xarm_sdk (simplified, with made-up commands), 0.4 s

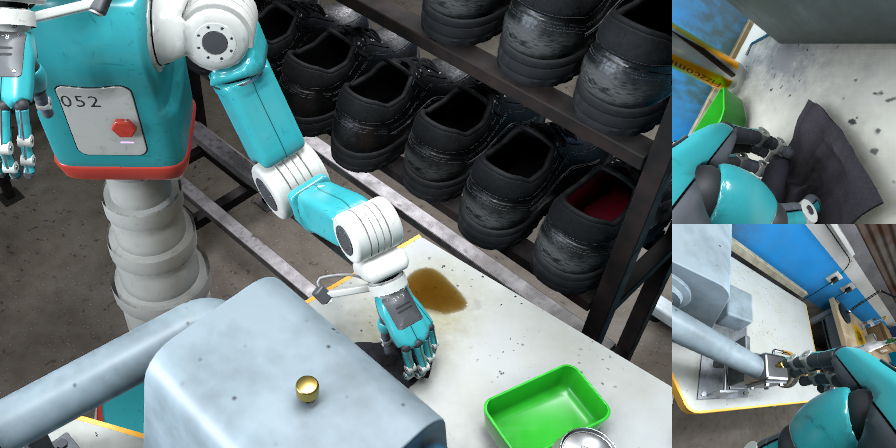R 345 34 1108, 0 0 -100, 100 0 0, 63, tips 10 -8 81, 14 69 82, 3 70 83, -8 70 80, -19 69 68. L 335 362 770, 2 1 -100, -83 -56 -2, 30, tips 10 -13 82, 14 -52 83, 3 -53 82, -8 -48 80, -18 -49 72. Camera 868 286 1550, -69 0 -72, 0 100 1
right.set_servo_cartesian([344.7, 34.1, 1107.7, -179.9, 0.1, 89.9])
right.set_gripper_position(850)
right.move_thumb(9.8, -7.6, 81.3)
right.move_index(13.9, 69.4, 82.1)
right.move_middle(2.6, 69.8, 82.7)
right.move_ring(-8.3, 70.1, 80.3)
right.move_little(-18.6, 68.6, 67.6)
left.set_servo_cartesian([334.9, 361.9, 770.4, -178.8, 0.0, -55.9])
left.set_gripper_position(396)
left.move_thumb(10.1, -13.0, 81.5)
left.move_index(13.8, -52.3, 82.8)
left.move_middle(2.8, -52.6, 82.4)
left.move_ring(-8.2, -48.5, 80.3)
left.move_little(-18.2, -49.5, 71.8)

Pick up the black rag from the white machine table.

right.set_servo_cartesian([344.7, 33.8, 1107.4, -180.0, 0.1, 89.9])
left.set_servo_cartesian([334.8, 361.7, 767.9, -178.9, 0.0, -55.9])
left.set_gripper_position(386)
left.move_thumb(10.1, -12.3, 81.6)
left.move_index(13.8, -51.4, 82.9)
left.move_middle(2.8, -51.0, 82.6)
left.move_ring(-8.2, -46.5, 80.3)
left.move_little(-18.2, -47.5, 71.8)
